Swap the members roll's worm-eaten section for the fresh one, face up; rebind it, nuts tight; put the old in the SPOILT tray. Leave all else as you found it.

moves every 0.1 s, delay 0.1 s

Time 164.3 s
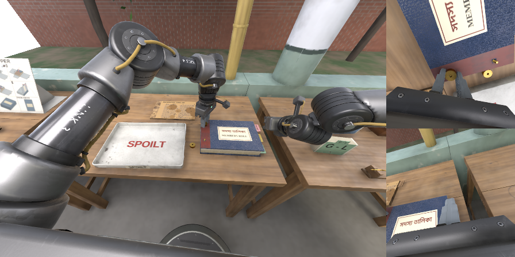C545 R579594355505558582600500494000e631524286 L512610365500600500427500432026e467519323 E506546

hold
hold
hold
hold
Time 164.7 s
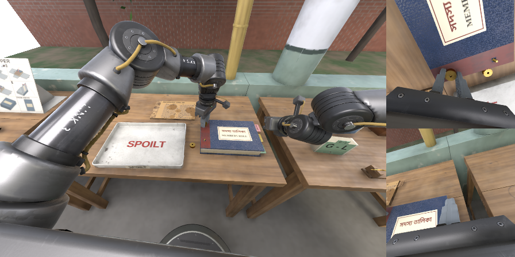C545 R579594355505558582600500494000e631524286 L512610365500600500441500419024e466521324 E506546

L500500500500513500500
L500500500500525500500
L500500500500530500500
L500500500500528500500
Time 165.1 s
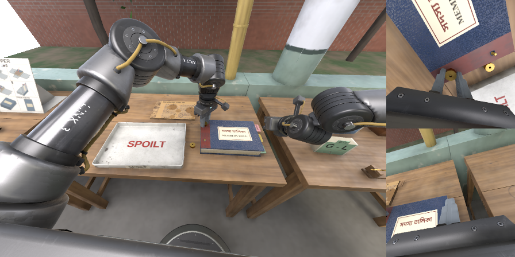C545 R579594355505558582600500494000e631524286 L512610365500600500423500437025e467519323 E506546

L500500500500525500500
L500500500500522500500
L500500500500519500500
L500500499500517500500
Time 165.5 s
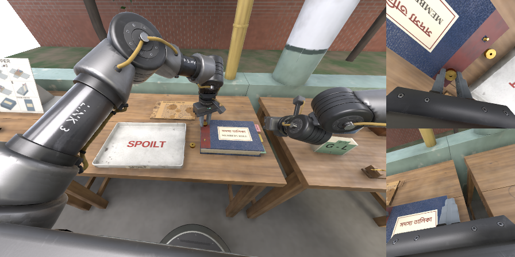C545 R579594355505558582600500494000e631524286 L512610365500600500407500463025e467517322 E506546

L500500499500511500500
hold
hold
L500500500500501500517
hold
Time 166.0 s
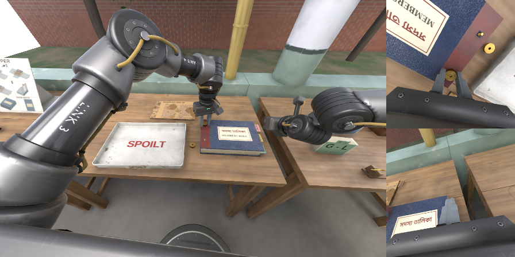C545 R579594355505558582600500494000e631524286 L512610365500600500404500471025e468517322 E506546

hold
hold
hold
hold
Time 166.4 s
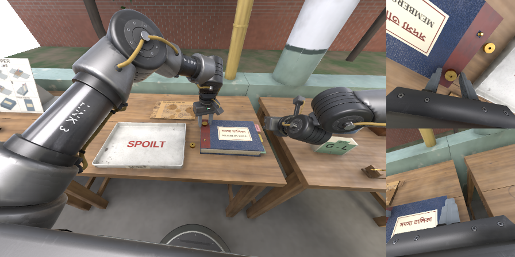C545 R579594355505558582600500494000e631524286 L512610365500600500404500472042e468517322 E506546

L499498500
L499494499500499500500
L498488497500496500500
L494484489500485500500
L488483480500473499503
